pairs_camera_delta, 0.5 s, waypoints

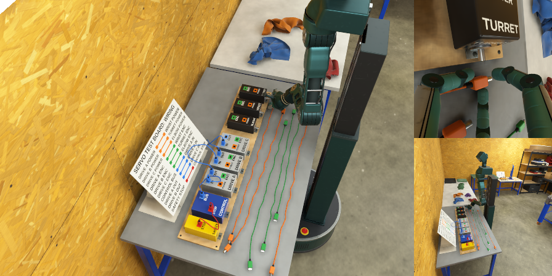R 369 -202 2097, -9 -10 99, 77 -64 0, 32, tips 0 -24 152, 21 12 152, -21 12 153. Base. Camera 1556, -5 -62 -78

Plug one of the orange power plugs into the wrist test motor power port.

position x=-1 y=+3 z=+5 rotation rx=-0.1 ry=+0.0 rz=+0.0 grip=-32 thumb thumb_x=+0 thumb_y=+19 thumb_z=-8 index index_x=-23 index_y=-13 index_z=-13 middle middle_x=+24 middle_y=-14 middle_z=-14 | base forward=+0 left=+0 turn_left=+0.0
